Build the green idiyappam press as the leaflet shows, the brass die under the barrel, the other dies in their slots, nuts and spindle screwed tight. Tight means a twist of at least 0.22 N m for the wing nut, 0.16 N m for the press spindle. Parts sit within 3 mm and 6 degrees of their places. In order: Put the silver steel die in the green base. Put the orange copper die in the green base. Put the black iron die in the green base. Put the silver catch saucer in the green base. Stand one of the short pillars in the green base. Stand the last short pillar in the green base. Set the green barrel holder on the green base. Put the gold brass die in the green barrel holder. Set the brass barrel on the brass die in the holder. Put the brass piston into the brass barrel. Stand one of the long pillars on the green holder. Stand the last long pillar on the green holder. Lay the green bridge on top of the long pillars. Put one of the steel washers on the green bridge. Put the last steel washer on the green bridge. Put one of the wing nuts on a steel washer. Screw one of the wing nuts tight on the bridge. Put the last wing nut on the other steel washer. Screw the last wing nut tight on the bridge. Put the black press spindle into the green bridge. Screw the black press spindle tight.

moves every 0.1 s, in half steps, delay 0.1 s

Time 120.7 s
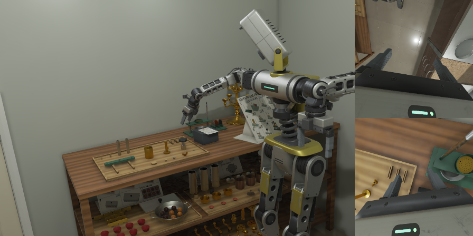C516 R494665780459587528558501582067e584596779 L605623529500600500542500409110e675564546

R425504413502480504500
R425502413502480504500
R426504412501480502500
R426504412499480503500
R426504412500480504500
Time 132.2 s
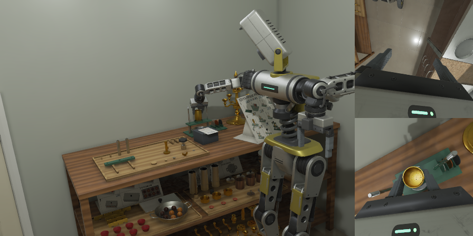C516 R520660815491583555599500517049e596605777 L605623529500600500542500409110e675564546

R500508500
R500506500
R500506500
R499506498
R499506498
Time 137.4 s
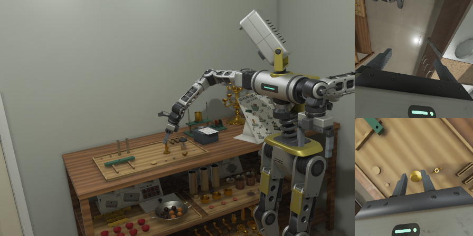C516 R465675727455589505510500599036e541592762 L605623529500600500542500409110e675564546

R500500500500500500472
hold
hold
hold
R500496500
R500476500
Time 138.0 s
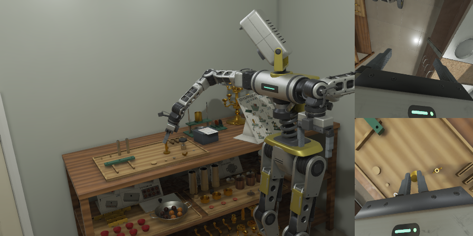C516 R465675727455589505510500599017e541592762 L605623529500600500542500409110e675564546

R500452500
R500444500
R500452500
R499470498
hold
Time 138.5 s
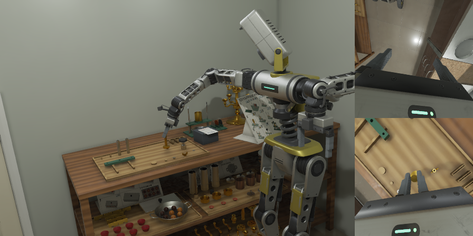C516 R465664727455589505511500599017e545591765 L605623529500600500542500409110e675564546

hold
hold
R513486522500510500500
R525474546500520500500
R537464564500528500500
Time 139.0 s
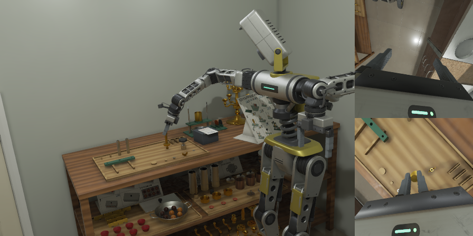C516 R467661732455589508518500598017e548591767 L605623529500600500542500409110e675564546

R544460574500534500500
R549458579500536500500
R549458580500536500500
R550462582500536500500e563518522
R550466582500536500500e561522519
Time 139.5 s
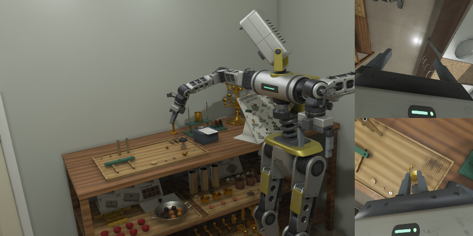C516 R480651753460589522548500588017e565594775 L605623529500600500542500409110e675564546

R551472584500536500500e559522515
R553474587500536500500
R554474589500536500500
R556476588502536499500
R556478588502536499500e547514503
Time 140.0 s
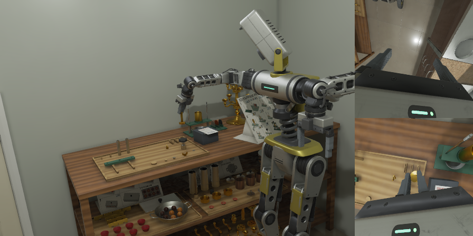C516 R494644776469589533574500568017e580598778 L605623529500600500542500409110e675564546

R556478588500536500500
R555478587500536500500
R556478588502536499500
R556478588502536499500e529506499
R557478586500536500500e526508498
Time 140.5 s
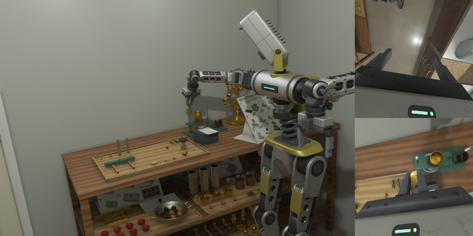C516 R509638799482589542592500540017e591600778 L605623529500600500542500409110e675564546

R556480584500536500500e521506498
R551486579500532500500
R533508553502522499500
R516526523502510499500
R503522505
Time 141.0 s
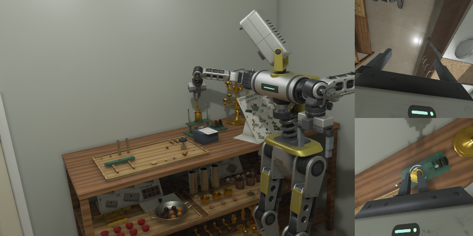C516 R520638816493589545599500517017e594601778 L605623529500600500542500409110e675564546

R500508500
hold
hold
R500504500501500502500
R502508499
R502510499
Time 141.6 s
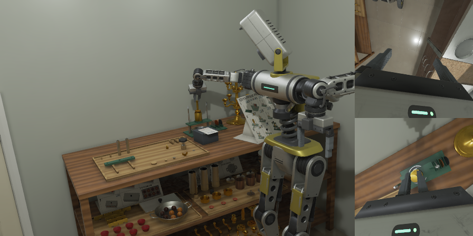C516 R520640816492589545599500517017e595601778 L605623529500600500542500409110e675564546

R500508500
R500508500
R500508500
hold
hold
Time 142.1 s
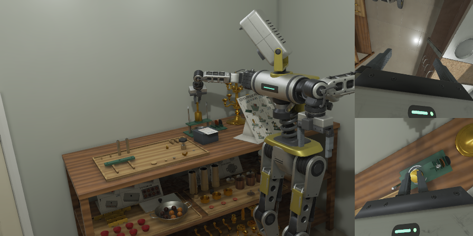C516 R520643816492589545599500517017e595601778 L605623529500600500542500409110e675564546

hold
R501524497e499512498
R499548498
R500556500
R500550500
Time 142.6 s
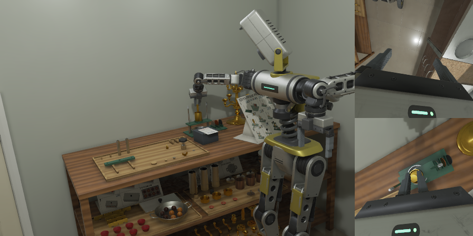C516 R520650816492589545599500517017e596603778 L605623529500600500542500409110e675564546

R502536499
R499522498
R499510498
hold
hold
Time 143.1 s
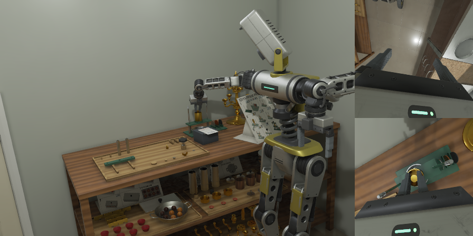C516 R520657816492589545599500517017e595604777 L605623529500600500542500409110e675564546

R500500500500500500513
hold
hold
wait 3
R503484492
R505456479e511500499
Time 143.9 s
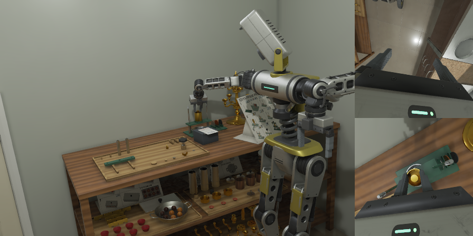C516 R520657816492589545599500517030e596603777 L605623529500600500542500409110e675564546

R501436462500498500500e504498500
R490428449500496500500
R467448443500488500506
R435490438500478500500
R412520437500470500500e439490504
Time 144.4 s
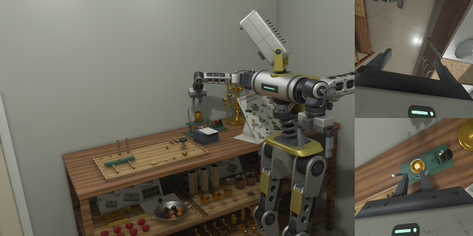C516 R516642804488589545597501524036e592601778 L605623529500600500542500409110e675564546

R405532436500468500500e428492500
R405532436500468500500e427490497
R405530436500468500500e425484493
R405530436500468500500e425482489
R408530437501470502500
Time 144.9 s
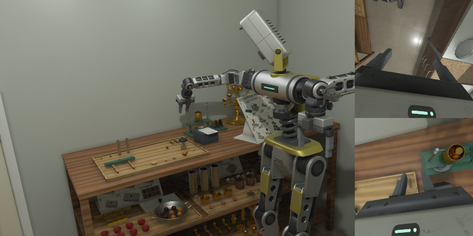C516 R491650787477589540586500551036e572597777 L605623529500600500542500409110e675564546

R408530437501470502500
R407530435500468500500
R407530435500468500500
R408530437498468501500
R420528444499472503500
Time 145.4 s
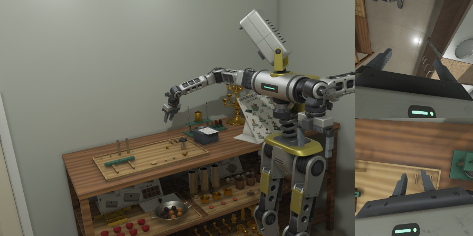C516 R466659770467589532569499573036e549590768 L605623529500600500542500409110e675564546

R437520455501478502500
R461512472501486502500
R483504488
hold
hold
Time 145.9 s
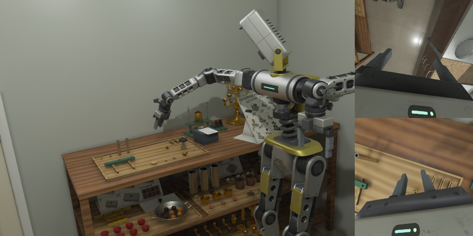C516 R454662762462588528558500582036e541590762 L605623529500600500542500409110e675564546

hold
B501500500
B508500500
B520500500
B534500499
B547500499
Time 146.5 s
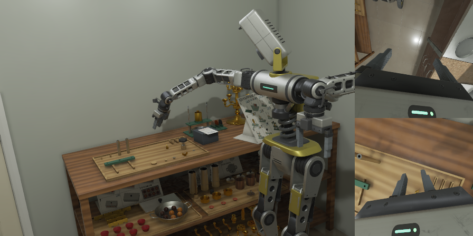C516 R450662760461588527558500582036e535590759 L601623527500600500542500409110e668564543

B556500499
B561500499
B562500498
B559500498
B552500499
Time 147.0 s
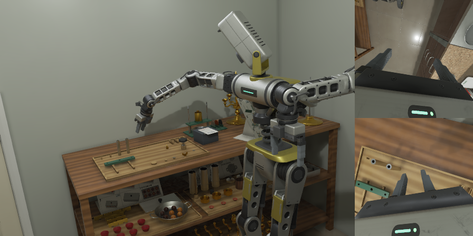C516 R422662747462588528558500581036e507590746 L571623514500600500542500409110e639564529

B542500499
B529500499
B515500500
hold
hold
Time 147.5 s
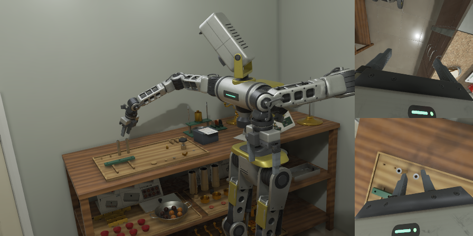C516 R407663741462588528559500581036e494590741 L556623507500600500542500409110e626564524

hold
hold
hold
hold
R500502500
